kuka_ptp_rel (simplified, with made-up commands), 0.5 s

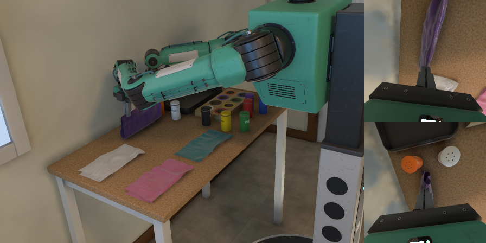R joints 68 11 -73 54 62 -82 -49, 763 -82 107, 12 0 -99, -99 0 -12, 2. L joints 69 11 -73 53 61 -82 -50, 769 88 112, 12 1 -99, -99 0 -12, 2. Torso joints 726. Base. Camera -359 1152 779, 56 -71 -43, -81 -58 -8

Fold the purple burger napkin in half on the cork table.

R: PTP_REL {A1 -2.92, A2 5.32, A3 -3.22, A4 12.73, A5 -4.64, A6 3.14, A7 8.73}
R: GRIP(2.9)
L: PTP_REL {A1 -3.98, A2 5.64, A3 -1.65, A4 13.85, A5 -5.62, A6 2.51, A7 8.86}
L: GRIP(2.6)
